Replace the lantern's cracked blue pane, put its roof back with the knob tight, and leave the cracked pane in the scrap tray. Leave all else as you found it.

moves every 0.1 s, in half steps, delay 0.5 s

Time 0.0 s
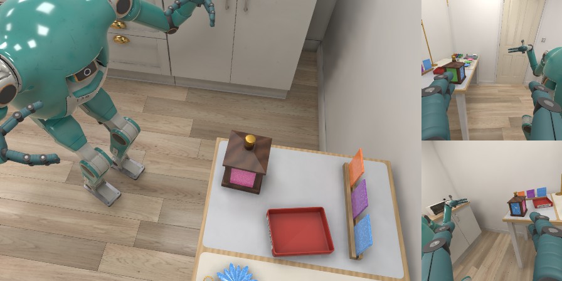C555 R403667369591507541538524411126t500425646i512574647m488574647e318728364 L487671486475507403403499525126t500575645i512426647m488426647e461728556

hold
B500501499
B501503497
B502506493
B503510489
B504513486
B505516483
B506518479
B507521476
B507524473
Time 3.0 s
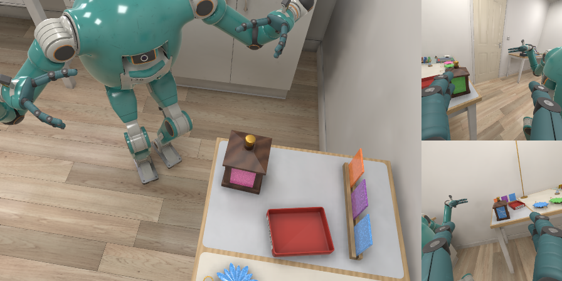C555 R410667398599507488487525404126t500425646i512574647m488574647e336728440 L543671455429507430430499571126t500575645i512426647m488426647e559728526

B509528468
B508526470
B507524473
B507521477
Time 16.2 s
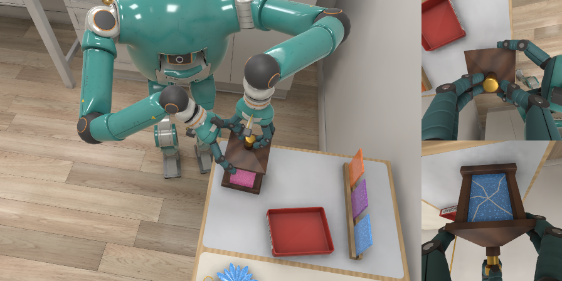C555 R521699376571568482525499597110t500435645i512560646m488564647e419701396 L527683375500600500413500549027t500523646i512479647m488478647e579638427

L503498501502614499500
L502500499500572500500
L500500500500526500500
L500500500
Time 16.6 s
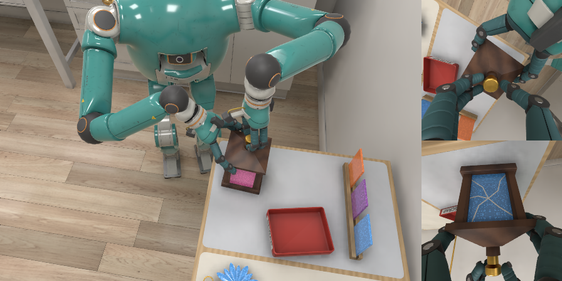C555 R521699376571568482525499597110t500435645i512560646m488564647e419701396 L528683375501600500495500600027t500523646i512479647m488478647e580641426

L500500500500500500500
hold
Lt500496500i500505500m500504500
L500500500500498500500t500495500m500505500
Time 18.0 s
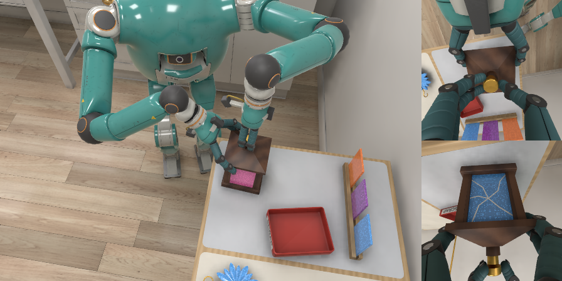C555 R521699376571568482525499597110t500435645i512560646m488564647e419701396 L528683375500600500532500595020t500519645i512483646m488482646e580642425

L499498498499380503500
L500498500500382500500
L499498498500380500500
L499498498498380501500e498482508
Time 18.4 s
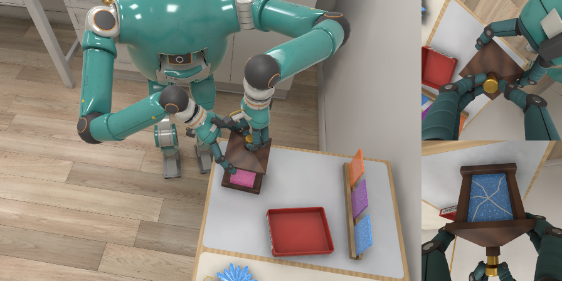C555 R521699376571568482525499597110t500435645i512560646m488564647e419701396 L527683375500600500449500586019t500518645i512483646m488482646e580639426

L500498500498380501500
L500498500501380502500
L501498497501380502500e495482507
L502498499500382500500
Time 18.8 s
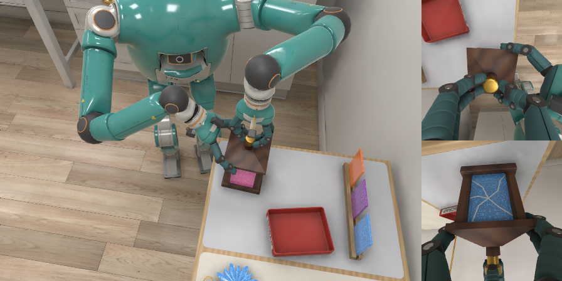C555 R521699376571568482525499597110t500435645i512560646m488564647e419701396 L527683374500600500401500516019t500518645i512483646m488482646e579637427

L500498500498380501500
L500498500498380501500
L502498499498382501500e495480507
L500498500501382502500
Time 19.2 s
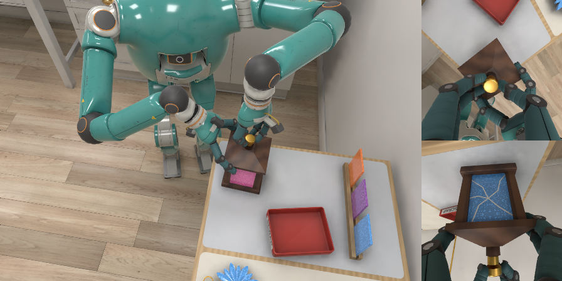C555 R521699376571568482525499597110t500435645i512560646m488564647e419701396 L528683374500600500433500426019t500518645i512483646m488482646e578632429

L500498500501380502500
L501498502500380500500e491480509
L501498502498380501500
L501498502498380501500
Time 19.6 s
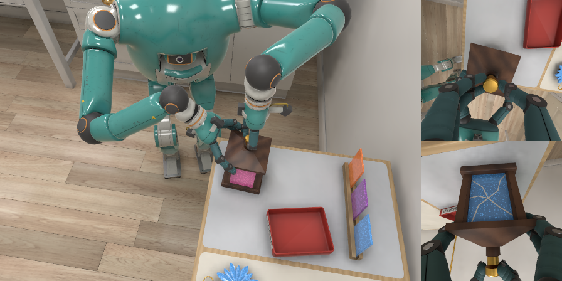C555 R521699376571568482525499597110t500435645i512560646m488563647e419701396 L528683374500600500514500401019t500518645i512483646m488482646e577629430

L501498502501380502500
L498498501501382502500e487476509
L498498501500388500500
L500498500500428500500
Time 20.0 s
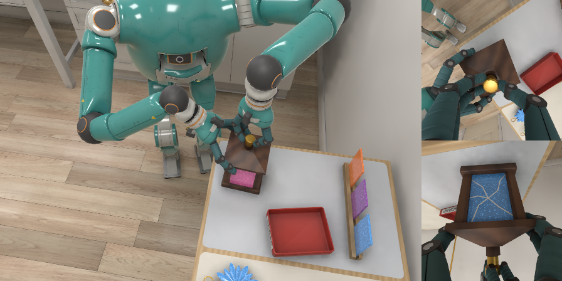C555 R521699376571568482525499597110t500435645i512560646m488564647e419701396 L528683374500600500579500439019t500518645i512483646m488482646e576626432

L500498500
hold
hold
L500498500497504499500t500494498i500504499m500504499
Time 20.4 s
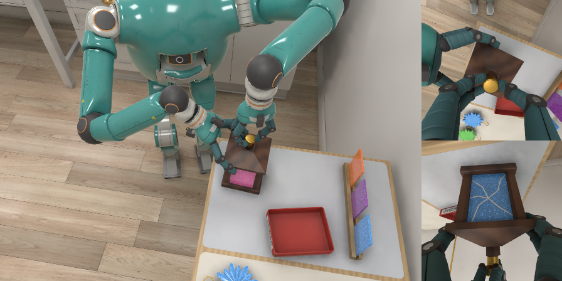C555 R521699376571568482525499597110t500435645i512560646m488563647e419701396 L528683375500600500595500532019t500518645i512483646m488482646e574621434

L500496500497516499500t500499500i500501500m500501500
L501496497499556498500t500502500i500499500m500498500
L501498497502596499500t500503500i500497500m500497500
L502502499502616499500
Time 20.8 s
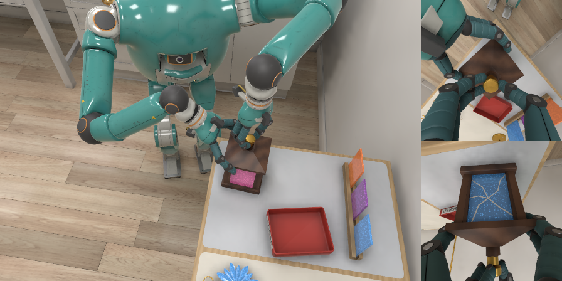C555 R521699376571568482525499597110t500435645i512560646m488563647e419701396 L528683375500600500586500552019t500518645i512483646m488482646e574620434

L500502500501620497500e508516493
L500500500501622497500
L497500499501622497500
L499502498502622499500i500499500
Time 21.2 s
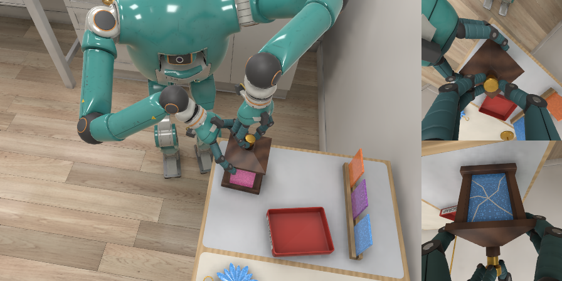C555 R521699376571568482526499597110t500435645i512560646m488563647e419701396 L528682374500600499597500525022t500520645i512481647m488481646e575622433

L499502498500622500500t500501500e505516493
L500500500499622498500m500499500
L498498501499620498500i500499500
L498502501501620497500
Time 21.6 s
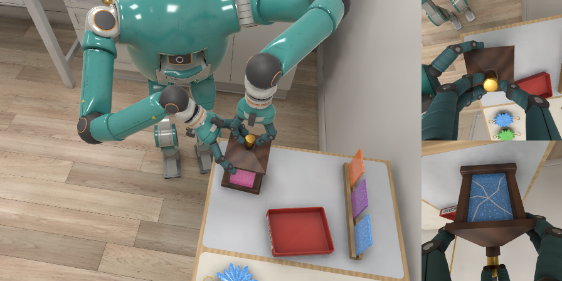C555 R521699376571568482526499597110t500435645i512560646m488563647e419701396 L528682374500600500581500441026t500522645i512480647m488479646e576626431

L498502501502622499500e502514492
L498500501502622499500
L498500501499622498500
L498502501499622498500
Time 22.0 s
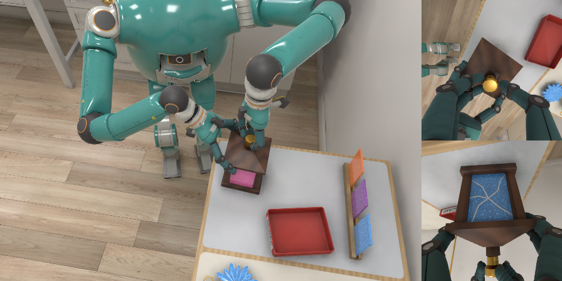C555 R521699376571568482526499597110t500435645i512560646m488563647e419701396 L528682374500600499515499401027t500523645i512479647m488479646e577629430

L501500502501620497500e503512496
L499500503502620499500
L499500503502622499500
L501500502499622498500
